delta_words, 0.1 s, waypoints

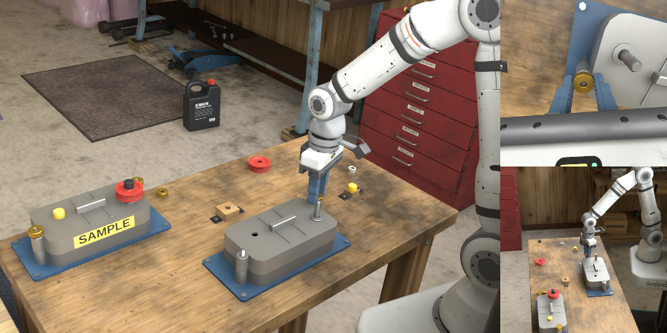R 183 656 991, 0 100 0, -56 0 -83, 27. Base. Camera 746, 3 51 86, 100 -6 0

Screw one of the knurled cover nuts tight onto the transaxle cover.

R right 1 down 1 tipaway 0 open 10 B501500500
